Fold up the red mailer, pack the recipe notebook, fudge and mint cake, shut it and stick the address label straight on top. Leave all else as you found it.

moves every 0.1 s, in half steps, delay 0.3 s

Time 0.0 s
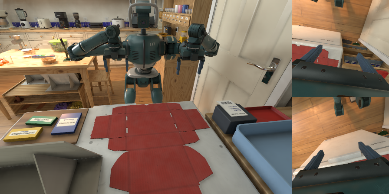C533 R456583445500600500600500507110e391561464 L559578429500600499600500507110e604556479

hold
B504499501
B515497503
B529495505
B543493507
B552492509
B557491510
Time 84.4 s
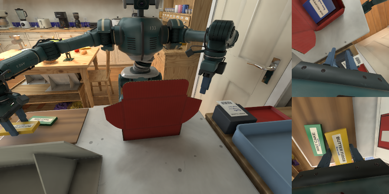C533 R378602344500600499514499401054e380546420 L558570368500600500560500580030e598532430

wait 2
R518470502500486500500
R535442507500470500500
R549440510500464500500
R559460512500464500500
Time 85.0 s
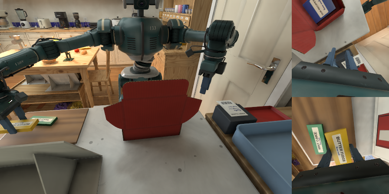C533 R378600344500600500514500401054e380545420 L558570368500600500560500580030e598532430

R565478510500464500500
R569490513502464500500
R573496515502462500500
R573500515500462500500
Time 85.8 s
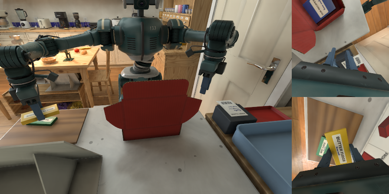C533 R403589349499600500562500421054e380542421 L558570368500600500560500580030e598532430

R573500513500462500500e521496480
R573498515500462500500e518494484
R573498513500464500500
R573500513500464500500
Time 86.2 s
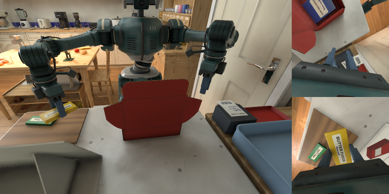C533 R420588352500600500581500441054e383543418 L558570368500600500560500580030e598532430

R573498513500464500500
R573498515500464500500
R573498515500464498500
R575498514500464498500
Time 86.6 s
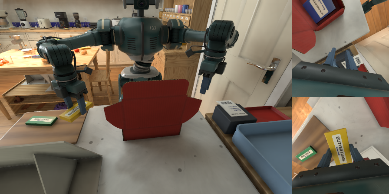C533 R435588355500600500594500466054e388543413 L558570368500600500560500580030e598532430

R579498512500464500500
R587500511500464500500
R598500508500472500500
R604500503500484500500
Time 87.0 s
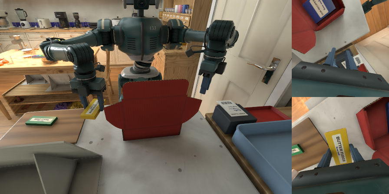C533 R451588358500600500600500492054e395543409 L558570368500600500560500580030e598532430

R605500497500492500500
R601508495
R583538495
R559570493
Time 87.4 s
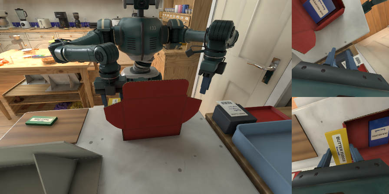C533 R472588360500600500599500513054e410543402 L558570368500600500560500580030e598532430

R531588496
R508588497
R498574498
R498552500
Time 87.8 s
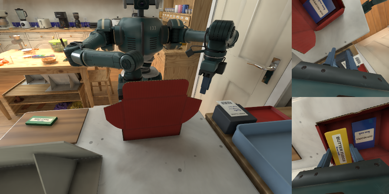C533 R491598359500600500599500515054e427548399 L558570368500600500560500580030e598532430

R500528500
hold
hold
hold
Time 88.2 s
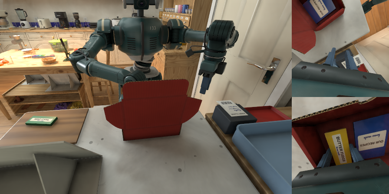C533 R492612359500600500599500514054e428553399 L558570368500600500560500580030e598532430

R498502500500500500514
R498502500500500500509
hold
hold
R502478502
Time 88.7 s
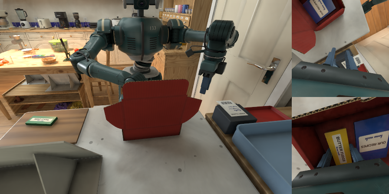C533 R491613359500600500599500514062e428554400 L558570368500600500560500580030e598532430

R502440502
R496408503
R485398506
R459412507
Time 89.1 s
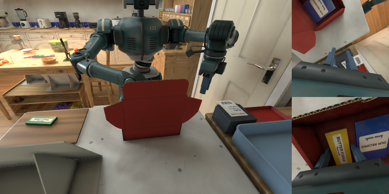C533 R491612359500600500599500514063e428553399 L558570368500600500560500580030e598532430

R426440509
R402468510500502500500
R394488509500504500500
R394496509502512500500
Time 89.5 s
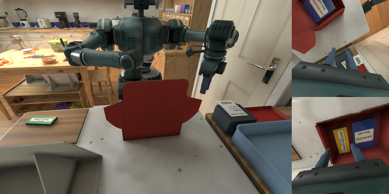C533 R485590360500600499599500514063e418543399 L558570368500600500560500580030e598532430

R400500507502524500500
R412502507502532500505
R427502505500536500500
R439502504500538500500
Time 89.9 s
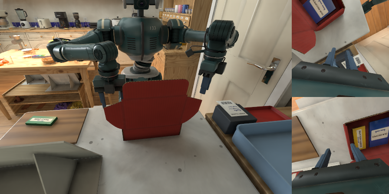C533 R463587362500600500600500508063e399543406 L558570368500600500560500580030e598532430

R447502503500538500500
R449502504502538500500
R449504502502538502500
R449504502500538502500
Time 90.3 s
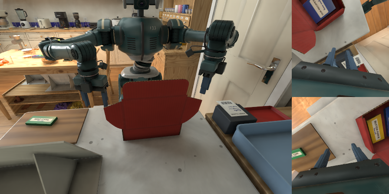C533 R447588363501600500598499480068e389543413 L558570368500600500560500580030e598532430

R449502504500538500500
R449502504500538500500
R449502504500536500500
R449502504500536500504
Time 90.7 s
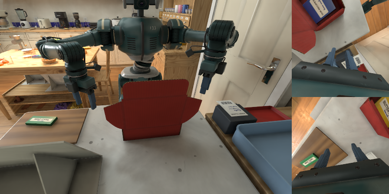C533 R438588364500600500590500456068e384543416 L558570368500600500560500580030e598532430

R449502504500538500500
R449502504500538500500
R449502504500538500500
R449502504500538500500
